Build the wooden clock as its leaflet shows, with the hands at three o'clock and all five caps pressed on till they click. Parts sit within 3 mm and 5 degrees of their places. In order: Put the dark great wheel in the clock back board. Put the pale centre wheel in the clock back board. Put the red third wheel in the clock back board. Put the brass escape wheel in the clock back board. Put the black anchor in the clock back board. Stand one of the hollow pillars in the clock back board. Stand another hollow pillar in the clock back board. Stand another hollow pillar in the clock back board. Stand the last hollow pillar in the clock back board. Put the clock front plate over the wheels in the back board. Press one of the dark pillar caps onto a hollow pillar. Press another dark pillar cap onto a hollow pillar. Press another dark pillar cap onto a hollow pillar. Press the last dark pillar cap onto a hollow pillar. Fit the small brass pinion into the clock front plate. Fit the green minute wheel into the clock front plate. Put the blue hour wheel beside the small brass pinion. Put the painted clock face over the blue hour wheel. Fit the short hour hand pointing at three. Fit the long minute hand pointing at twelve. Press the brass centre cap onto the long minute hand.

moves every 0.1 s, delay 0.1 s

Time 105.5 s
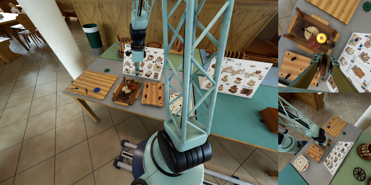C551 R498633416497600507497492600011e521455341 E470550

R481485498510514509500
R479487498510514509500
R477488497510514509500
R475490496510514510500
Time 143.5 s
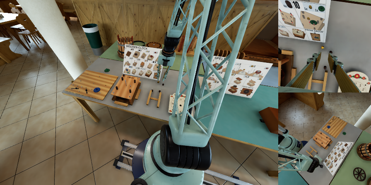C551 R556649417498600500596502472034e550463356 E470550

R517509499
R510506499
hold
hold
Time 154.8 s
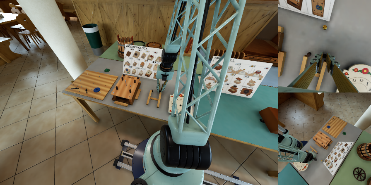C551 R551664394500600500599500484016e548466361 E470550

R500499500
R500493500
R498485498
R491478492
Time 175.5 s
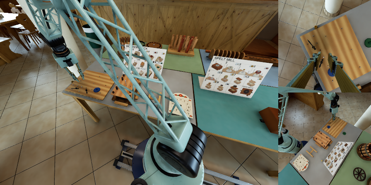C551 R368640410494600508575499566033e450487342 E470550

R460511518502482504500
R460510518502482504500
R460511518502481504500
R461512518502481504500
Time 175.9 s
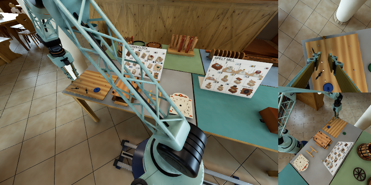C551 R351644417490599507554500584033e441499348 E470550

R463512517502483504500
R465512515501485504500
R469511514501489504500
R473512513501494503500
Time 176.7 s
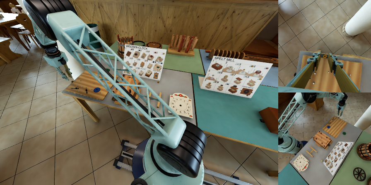C551 R329652427485599504528500596033e428523357 E470550

hold
R500508501501501501494
R500516501501501501500
R501523501501500501500
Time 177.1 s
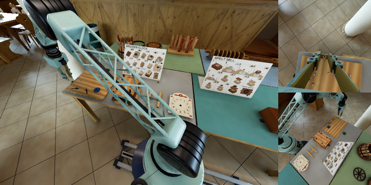C551 R329654427484599505529500596033e428523357 E470550

R501523501
R500519501
R500514500
hold
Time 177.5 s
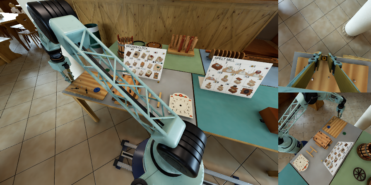C551 R329663428483598506529500596027e427527358 E470550

R500501500
R500500500
hold
hold
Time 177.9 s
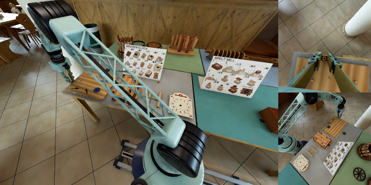C551 R329664428483598506529499596027e427527358 E470550

hold
R500500500500500500482
hold
hold
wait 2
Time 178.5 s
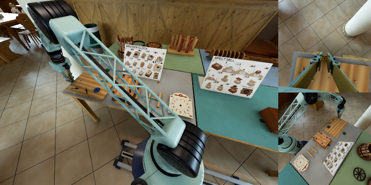C551 R329664428483598506529499596017e426527358 E470550

hold
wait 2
R500495500
R501487500
R508478498
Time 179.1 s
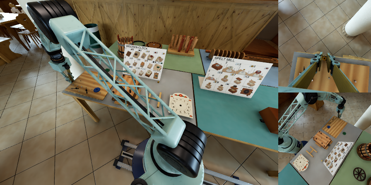C551 R329663427483598506529499596016e427527358 E470550

R520473495
R532471493
R542471491
R547475489
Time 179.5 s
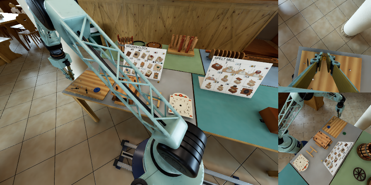C551 R338652425481598507529498596016e433514355 E470550

R549478488
R550480488
R551482489
R551482489498500498500
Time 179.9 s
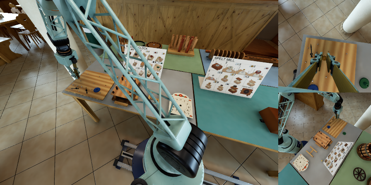C551 R359643421481598507529498596016e447495351 E470550

R551484488
R552485488
R551485488
R552486488
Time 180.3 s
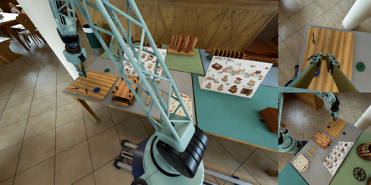C551 R381636416480598507529499596016e462481346 E470550

R552486488
R553488488
R552488488
R552489488
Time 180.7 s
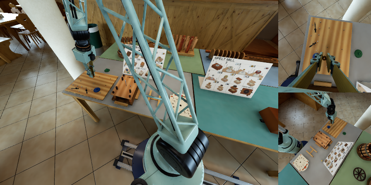C551 R403630410481598507529499596016e476469341 E470550

R553489488
R553490489
R553491489
R552491488
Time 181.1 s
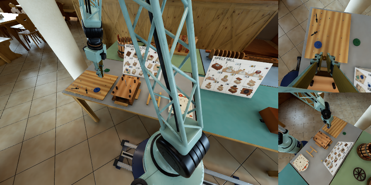C551 R425626405481598507529499596016e490460335 E470550

R553492488
R553493488
R554495488
R552496488
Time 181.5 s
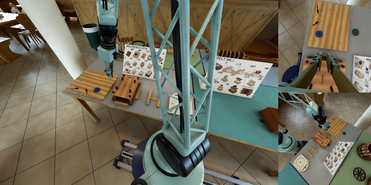C551 R447623400481598507529499596016e504453328 E470550

R549498489
R543500491
R535503493
R526504495
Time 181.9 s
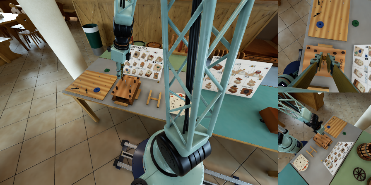C551 R466622396480598506529499596016e515449323 E470550

R517505497
R510504498
hold
hold
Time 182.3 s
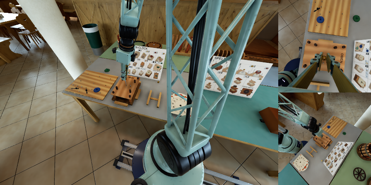C551 R473624394482598506529500596016e518448322 E470550

hold
hold
R500503500
R499506501
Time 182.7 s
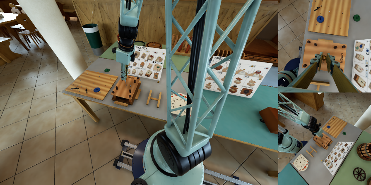C551 R473624394483598506529500596016e518448322 E470550

R499507501
R500506500
R500506500
R500509500
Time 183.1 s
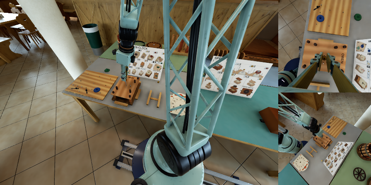C551 R473626394483598505529500596016e517449324 E470550

R500515500
R500521500
R500525501
R500524500
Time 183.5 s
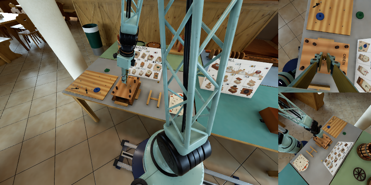C551 R473634394483598505529500596016e515451329 E470550

R500520500
R500515500
R500511500
R500508500
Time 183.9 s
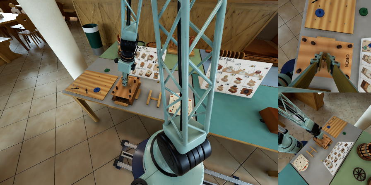C551 R473641394483598506529500596016e511455337 E470550

R500504500
hold
hold
R500502500500500500510
hold
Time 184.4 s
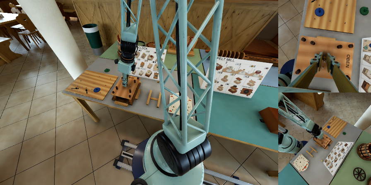C551 R473643394483598506529500596016e511456338 E470550

hold
hold
R500495500
R500486500
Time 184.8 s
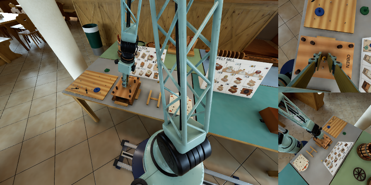C551 R473643394483598505529500596027e511456338 E470550

R500478499
R500474500
R500473500
R500472500
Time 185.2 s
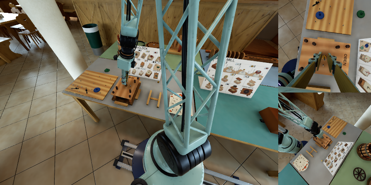C551 R473634394483598506529499596027e514452332 E470550

R497474504
R493479509499500499500
R484487520
R475496531499500498500
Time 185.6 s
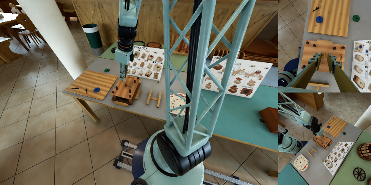C551 R471624397483598506529500596027e517449324 E470550

R469504540499500498500
R466509544499500497500
R465511545500500498500
R464513545500500498500
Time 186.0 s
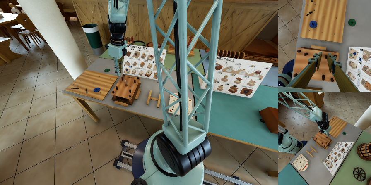C551 R458625413488599503529501596027e508455335 E470550

R464514544501500498500
R464515545501500499500
R465516544501500499500
R465516545502500499500
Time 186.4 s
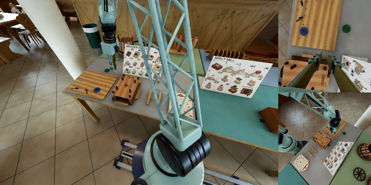C551 R444630432492600501529502596027e496467351 E470550

R464517544502500499500
R465517544502500499500
R465519544501500499500
R465520544502500499500
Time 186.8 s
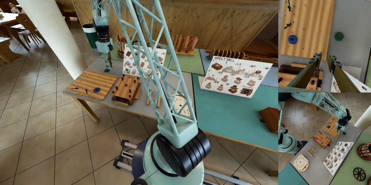C551 R429637450496600500529502596027e484482366 E470550

R466520543502500499500
R467520540502500499500
R471519536502500499500
R477518530
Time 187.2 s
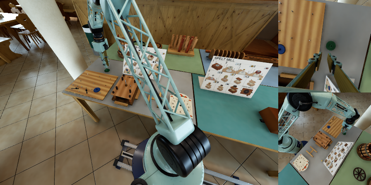C551 R415645467500600498529502596027e473502379 E470550

R483513522502500501500
R489510515
R493506508
R497502503
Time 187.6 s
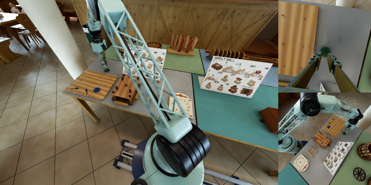C551 R409650476501600498529501596027e467515386 E470550

hold
R500501500
hold
R500505500501500500500
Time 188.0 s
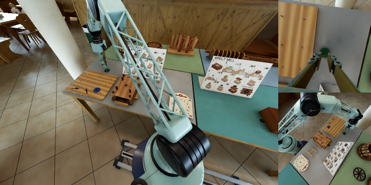C551 R409650476500600500529500596027e467515386 E470550

R500513500
R500522500
R501527500
R501525500
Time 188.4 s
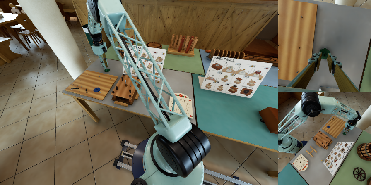C551 R409655476500600500529500596027e466517387 E470550

R500518500
R499510500
R500504500
hold
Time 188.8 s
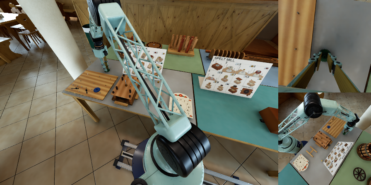C551 R409663476500600500529500596027e465521389 E470550

hold
hold
R500500500500500500482
hold
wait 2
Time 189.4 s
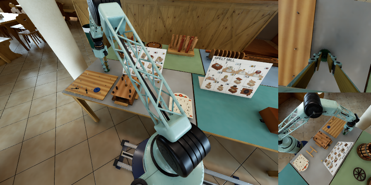C551 R409663476500600500529500596027e465521389 E470550

hold
hold
R500495499
R501487499
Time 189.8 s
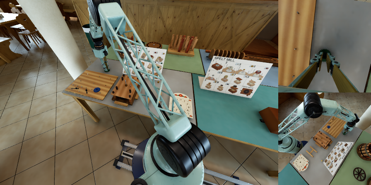C551 R409663476500600500529500596016e465521389 E470550

R505477494
R513470485
R521466475
R528466468
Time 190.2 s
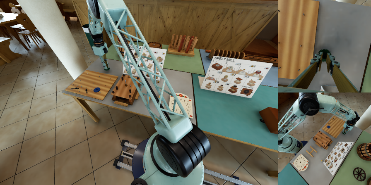C551 R412653472499600501529499596016e467513385 E470550

R532470464
R534473462
R535476462
R535477461
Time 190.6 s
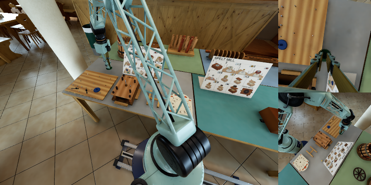C551 R425641457498600503529498596016e477492373 E470550

R536478460
R536479460
R536481460
R536482459
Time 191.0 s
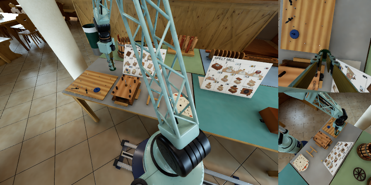C551 R440632440498600503529498596016e488476360 E470550

R536483459
R537485459
R537486459
R537487458
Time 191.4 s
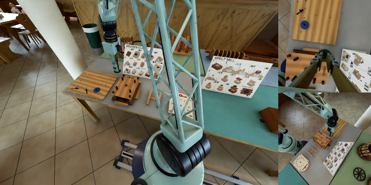C551 R455625423498600503529498596016e498463346 E470550

R537489458
R538491458
R538495458
R536499459
